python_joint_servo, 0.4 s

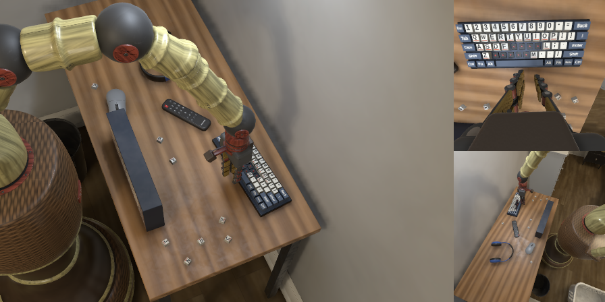R joints -2 36 36 78 1 30 -22, 639 25 63, 1 0 -100, 40 -92 0, 24. Torso joints 283. Base. Camera 456 -691 1401, 11 51 -85, 99 -13 5
arm.servo_j([-0.037, 0.620, 0.623, 1.365, 0.012, 0.521, -0.380])
arm.gripper.move(0.024)
torso.move(0.283)
base.move(0.000, 0.000, 0.000)

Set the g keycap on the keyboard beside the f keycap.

arm.servo_j([0.138, 0.516, 0.690, 1.499, 0.024, 0.433, -0.590])
